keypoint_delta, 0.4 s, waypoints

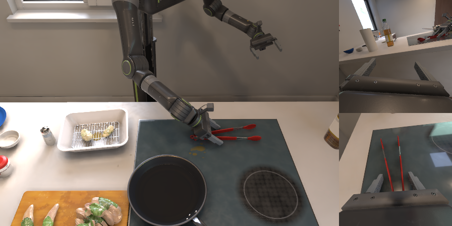R 197 827 697, 74 67 0, 0 0 -100, 70. L 516 768 1198, 16 7 -98, -94 30 -14, 110. Camera 844, 0 71 70, 100 0 0

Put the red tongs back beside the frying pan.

R495490499 L500500500
